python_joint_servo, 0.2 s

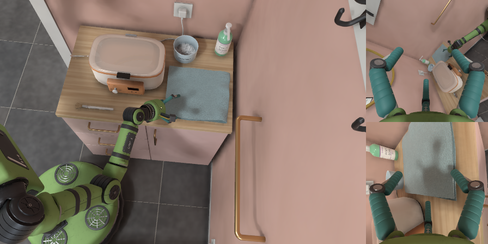R joints 34 6 -37 77 -11 -58 -106, 681 -92 296, 82 -4 -57, -33 -85 -41, 102. L joints 73 54 9 118 -71 96 -7, 361 220 821, 58 -77 -28, -80 -47 -38, 102. Torso joints 722. Camera 318 -477 1396, 29 25 -92, 76 -65 7
right.servo_j([0.593, 0.111, -0.638, 1.344, -0.193, -1.017, -1.848])
right.gripper.move(0.102)
left.servo_j([1.282, 0.937, 0.149, 2.065, -1.235, 1.668, -0.121])
left.gripper.move(0.102)
torso.move(0.722)

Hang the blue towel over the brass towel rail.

right.servo_j([0.588, 0.105, -0.642, 1.321, -0.205, -0.996, -1.836])
